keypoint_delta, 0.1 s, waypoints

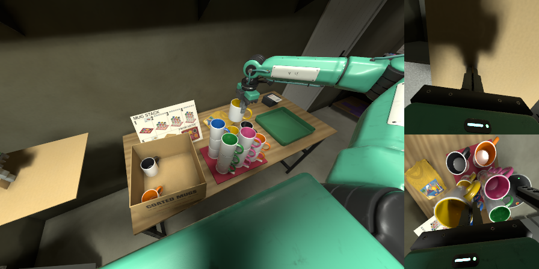R 200 418 538, 0 100 1, 32 1 -95, 6. L -663 445 195, 0 100 -1, 92 0 40, 2. Base. Head -22 48. Camera 804, 0 75 67, 100 0 0

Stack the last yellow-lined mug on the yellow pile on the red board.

R500542500503500493499499503 L500500500496500498504500501 B500500501 E501500
